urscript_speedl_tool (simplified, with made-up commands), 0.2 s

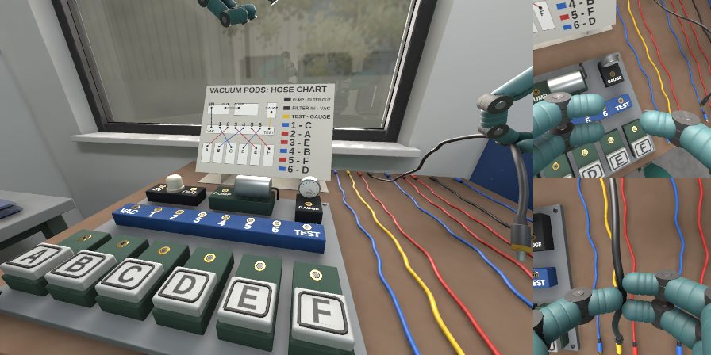R 302 52 223, -16 94 30, 95 23 -21, 0, tips 0 -8 129, 12 9 131, -12 7 131. L -7 -104 289, 45 86 26, 80 -24 -55, 25, tips 0 22 129, 12 -21 131, -12 -21 131. Base. Head 0 23. Camera 250, 0 39 92, 100 0 0

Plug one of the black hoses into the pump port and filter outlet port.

right: speedl(in_tool([0.116, -0.036, -0.050, 0.12, 0.50, -0.43]), a=5)
right: rq_move(255)
right: set_thumb([0.000, 0.000, 0.000])
right: set_index([0.000, 0.000, 0.000])
right: set_middle([0.000, 0.000, 0.000])
left: speedl(in_tool([0.071, 0.073, 0.038, -0.32, 0.34, 0.45]), a=5)
left: rq_move(204)
left: set_thumb([0.000, 0.000, 0.000])
left: set_index([0.000, 0.000, 0.000])
left: set_middle([0.000, 0.000, 0.000])
set_base([0.000, 0.000, 0.00])
set_head([0.00, 0.00])
